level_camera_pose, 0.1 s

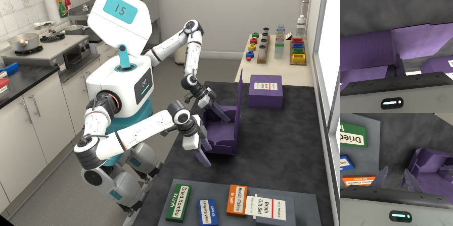R 79 742 930, 36 90 25, 16 -32 94, 60. L 209 812 1286, 66 73 -18, 25 0 97, 3. Base. Camera 832, -4 51 86, 100 8 0
R520685482536590525516468594060 L552703571566573482525500597003 B500500500

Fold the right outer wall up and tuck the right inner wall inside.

R523684490542588523513469594070 L553707572565574484524500597004
